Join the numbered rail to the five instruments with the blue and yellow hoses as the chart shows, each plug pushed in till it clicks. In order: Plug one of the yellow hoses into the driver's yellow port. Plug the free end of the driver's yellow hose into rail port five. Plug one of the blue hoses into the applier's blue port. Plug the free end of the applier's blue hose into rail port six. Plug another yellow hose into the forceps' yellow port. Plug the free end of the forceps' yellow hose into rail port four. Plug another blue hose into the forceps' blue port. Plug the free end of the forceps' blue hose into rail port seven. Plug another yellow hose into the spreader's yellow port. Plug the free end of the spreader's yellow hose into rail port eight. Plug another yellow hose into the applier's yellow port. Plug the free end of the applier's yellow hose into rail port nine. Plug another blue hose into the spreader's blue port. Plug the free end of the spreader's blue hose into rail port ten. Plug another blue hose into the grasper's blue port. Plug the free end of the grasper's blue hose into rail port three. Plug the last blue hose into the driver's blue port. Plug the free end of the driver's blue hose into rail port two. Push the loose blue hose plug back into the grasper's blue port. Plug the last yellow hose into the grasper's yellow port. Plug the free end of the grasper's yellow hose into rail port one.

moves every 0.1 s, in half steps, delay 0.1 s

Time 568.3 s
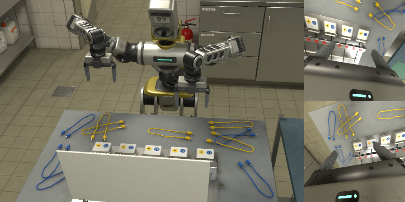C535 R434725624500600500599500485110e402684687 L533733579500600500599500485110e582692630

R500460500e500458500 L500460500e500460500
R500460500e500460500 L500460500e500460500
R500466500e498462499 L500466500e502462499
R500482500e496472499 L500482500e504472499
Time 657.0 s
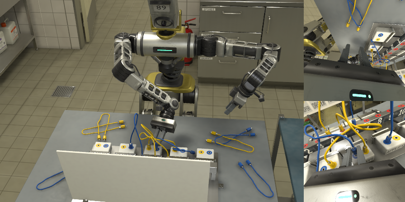C535 R494791583465540416408500539015e459721631 L575763605453587516467500405028e634720660

hold
hold
hold
hold
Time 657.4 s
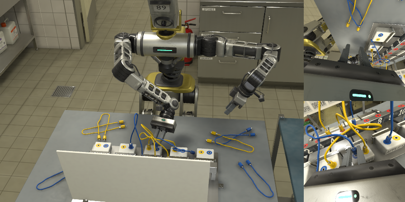C535 R494791583465540416408500539015e459721631 L575763605453587516467500405028e634720660

hold
hold
R501500498
R502504499502502499500
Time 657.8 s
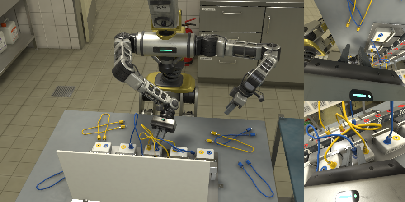C535 R494791583465540416408500539015e459721631 L575763605453587516467500405028e634720660

R502508499
R502508499
R500510500502500501500
R500510500
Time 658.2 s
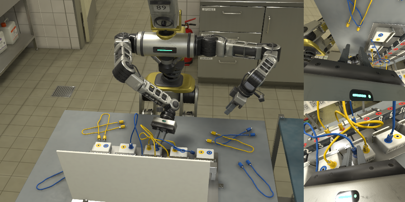C535 R494793583464542417408500540015e460722631 L575763605453587516467500405028e634720660

R500512500
R502514501
R501516502
R501518502
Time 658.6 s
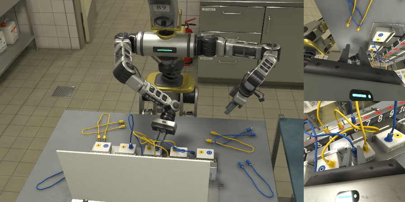C535 R494794583463541416408500540015e460723632 L575763605453587516467500405028e634720660

R501520502
R501524502
R501528502
R501526502
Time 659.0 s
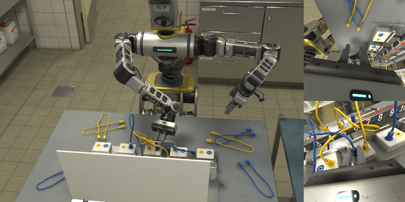C535 R494795583463539416408500540015e461725632 L575763605453587516467500405028e634720660

R501528502
R501502498500500500500
hold
hold
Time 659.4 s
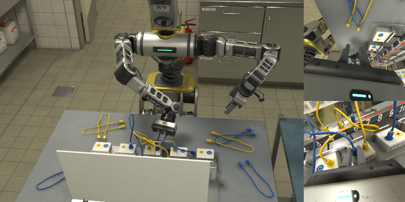C535 R494795583463538415409500540015e461725632 L575763605454587516467500405028e634720660

hold
hold
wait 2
R501506498
R501510498
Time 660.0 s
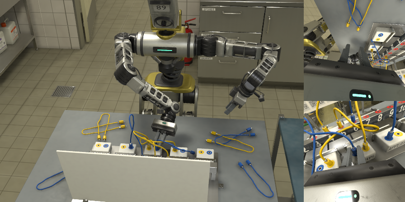C535 R494795583463538415409500540015e461725632 L575763605453587516467500405028e634720660

hold
hold
R501508498
R501504498502500499513
hold
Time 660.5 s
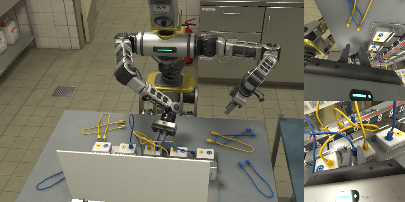C535 R494795583463538415409500541027e462725632 L575763605453587516467500405028e634720660

hold
hold
hold
R504496509
R508490518
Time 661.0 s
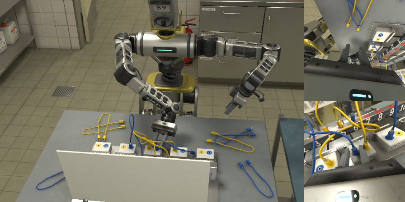C535 R494795583463539416409500541028e461725632 L575763605453587516467500405028e634720660

R513476530
R517466539502498501500
R516458541506498500500
R512458540515498498500
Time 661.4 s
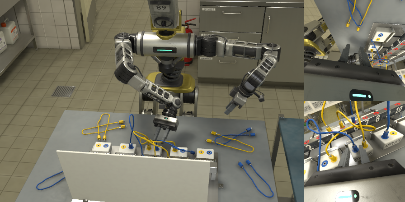C535 R497789590464540416408500539028e461721632 L575763605453587516467500405028e634720660

R508470531529496493500
R505486522540492490500
R504504517551488488500
R506514518557486486500e434480506
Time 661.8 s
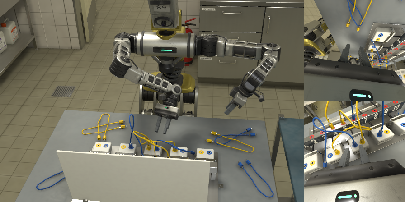C535 R499784597471561427406496535028e451714632 L575763605453587516467500405028e634720660

R508516518558484482500e436488508
R507516520556482482500
R505516520552484482500
R505516520543486484500
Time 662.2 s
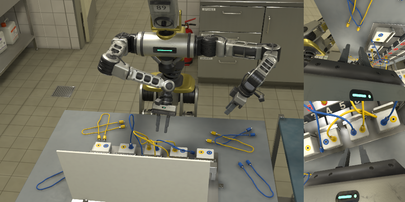C535 R501788601488590458402496521028e439714634 L575763605453587516467500405028e634720660

R506514518530490489500
R502512515518494494500
R501508511509498496500
R498506506
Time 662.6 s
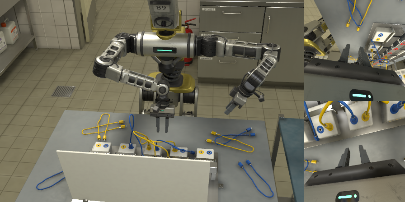C535 R502790605497597477401500514028e436717634 L575763605453587516467500405028e634720660

R499504504
hold
R500500500
hold
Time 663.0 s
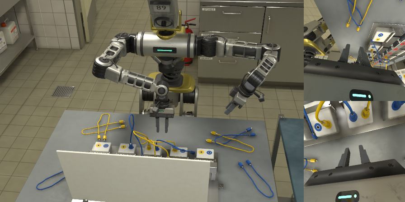C535 R501791605498597477401501514028e435717634 L575763605453587516467500405028e634720660

R498498499
R489496501 L495502497496506501500
R476490506 L489506493489514501500
R454482511 L480510489479526503500
R432474514 L471514484470536503500
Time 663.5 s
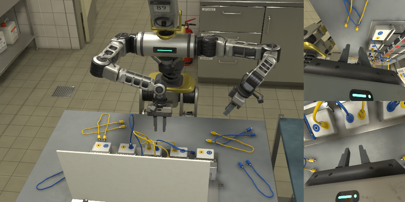C535 R498789606498597477401501514028e433716635 L574764604454588514460494408028e633720659

R415468517 L464516480464546503500
R403466523e412472552 L458518479460552504500
R397466523 L457518476458554502500
R395468522 L458518477459556500500
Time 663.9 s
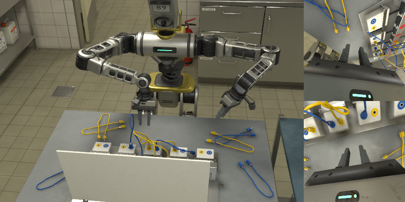C535 R475781611498597477401501514028e410710648 L564768599456590505428468439028e631720654

R395474522 L458518477459556498500
R397476523501500502500 L458520477459554498500
R408480522 L458520477460554496500
R421484517e455502569 L459518475460556494500
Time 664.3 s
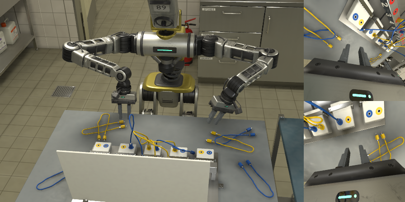C535 R453776616497597477401501514028e393710666 L555772593458591495410458486028e628722648

R444490510e468498554 L459518475460556494500e483500471
R467494508 L458518477459556491500
R484496504 L458518477460556488500
L458518477462554486500
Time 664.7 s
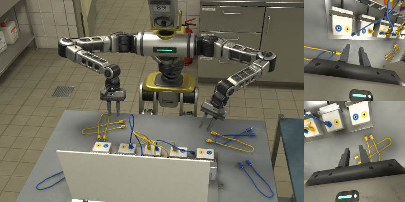C535 R444774618497597477401500514028e389710674 L545776588460591485413468538028e623722642

L459520475462554486500
L459520475464552487500
L458520477470544488500
L460520479476536490500
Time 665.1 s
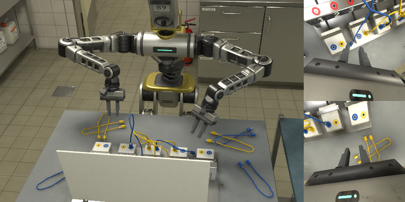C535 R444774618497597477401500514028e389710674 L537780583462590478431488571028e618724637

L467522483484522492500
L476522488491510496500
L486520492496504499500e485504488
L493516494e493498494
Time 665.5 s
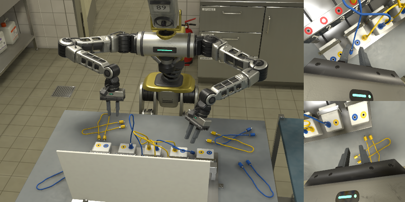C535 R444774618497597477401500514028e389710674 L530786580463589474442500582028e612726631

L497510495
L498508499
hold
L500500500
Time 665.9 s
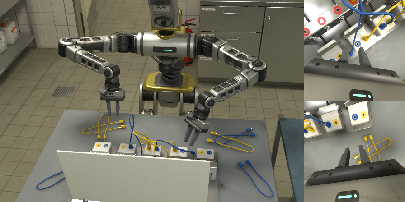C535 R444774618497597477401500514028e389710674 L530787579463589474442500582028e611726631

hold
hold
L497506497
L495516495
L492526490
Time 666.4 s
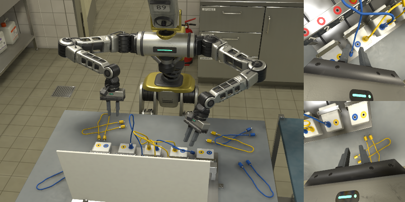C535 R444774618497597477401500514028e389710674 L529789579463589474442500582028e610727630

L489532487
L488534491
L489528493
L493520494
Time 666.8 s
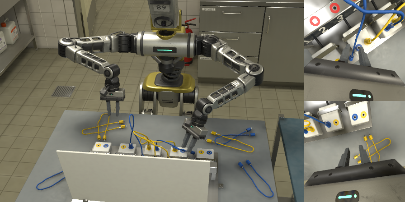C535 R444774618497597477401500514028e389710674 L527796576463589474442500582028e607730628

L495512497500500500472
L499506498
hold
hold
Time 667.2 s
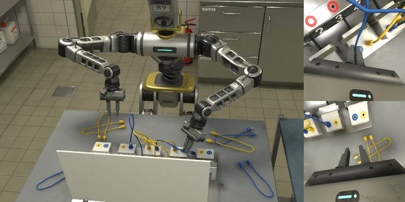C535 R444774618497597477401500514028e389710674 L526797576463589474442500582004e606731627

hold
hold
L501490504
L503478511
L503460519501498498500
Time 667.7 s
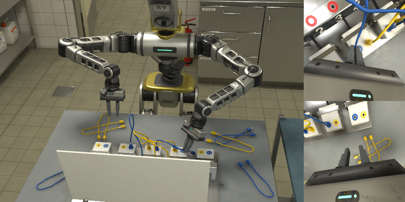C535 R444774618497597477401500514028e389710674 L527795577463589474442500582004e607730628

L503446530503494495500
L500434541504488491500
L499426551507482487500
L496426557508476486500e489450493
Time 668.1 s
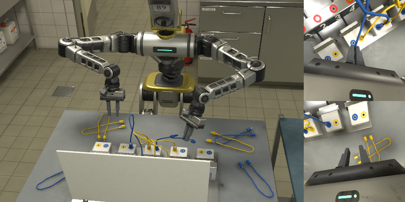C535 R444774618497597477401500514028e389710674 L527781586471592473435501576004e609723629

L492434562508472484500
L490452570509472480500
L487470575509472482500
L483492582507472481500
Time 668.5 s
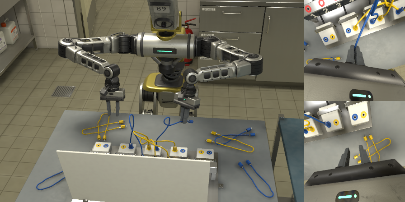C535 R444774618497597477401500514028e389711674 L525770601489596475421507561004e602714625

L481508588505472481500
L478516592503470480500
L478520592503470482500
L478528585503470482500
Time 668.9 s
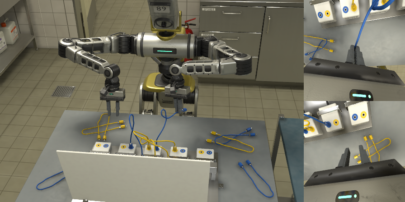C535 R444774618497597477401500514028e389711674 L520773621509597476411518542004e586711619

L477536575503470482500
L473550555501470482500
L472564538499470481500
L471576524498474483500
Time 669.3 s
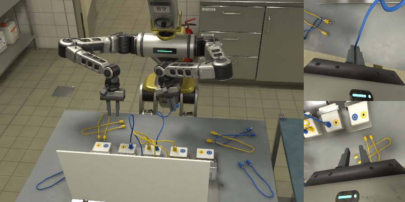C535 R444774618497597477401500514028e389711674 L515784634528594481408532521004e563716615

L472580513498478485500
L477574509497484489500
L482562506498490493500
L487546503
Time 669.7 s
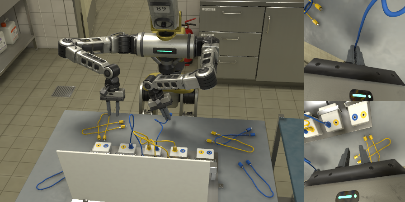C535 R444774618497597477401500514028e389711674 L510800636539590483409541508004e550727616

L493532502
L498524501
L500518500
L500512500
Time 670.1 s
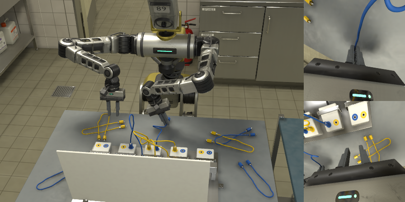C535 R444774618497597477401500514028e389711674 L509806636539591483409541508004e548730617

L500508500
L500504500500498500500
hold
hold
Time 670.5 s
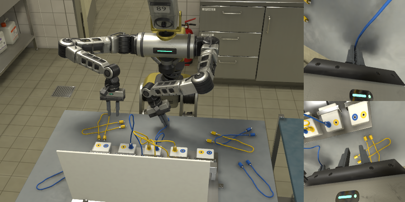C535 R444774618497597477401500514028e389711674 L509807636539591484409541508004e548731617

hold
hold
hold
hold
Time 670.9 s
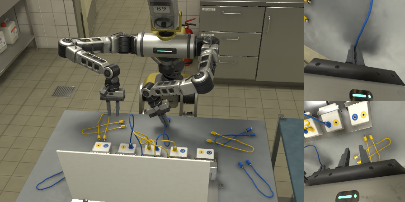C535 R444774618497597477401500514028e389711674 L509807636539591484409541508004e548731617

hold
L500500500500500500524
hold
hold
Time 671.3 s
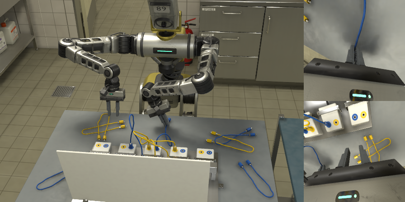C535 R444774618497597477401500514028e389711674 L509807636539591484409541508028e548731617

hold
hold
L496490501
L493478502
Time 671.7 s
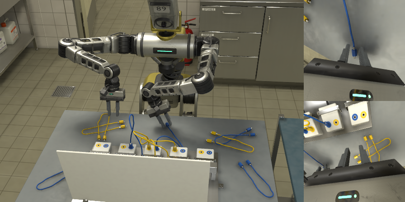C535 R444774618497597477401500514028e389711674 L508806636539591484409541508028e548731617

L493458502499498504500
L499440502500492506500
L519434490500480515500
L542438480498470524500
